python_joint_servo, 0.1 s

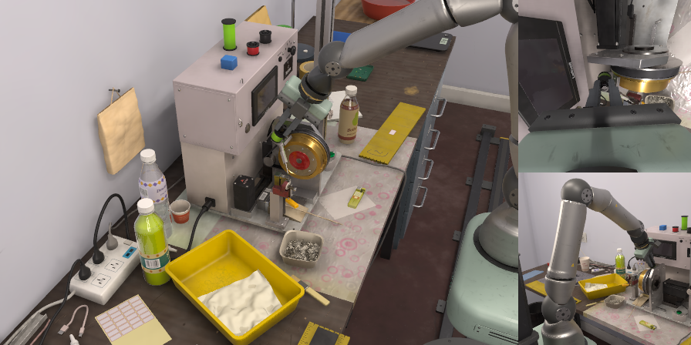R joints 21 12 23 113 -10 25 95, 581 1 230, 51 1 -86, -86 -6 -51, 14. Torso joints 428. Camera 156 1010 923, 35 -72 -60, -90 -43 -2
arm.servo_j([0.362, 0.204, 0.405, 1.981, -0.182, 0.440, 1.661])
arm.gripper.move(0.014)
torso.move(0.428)

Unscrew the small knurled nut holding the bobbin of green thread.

arm.servo_j([0.439, 0.211, 0.490, 1.982, -0.221, 0.440, 1.261])
arm.gripper.move(0.000)
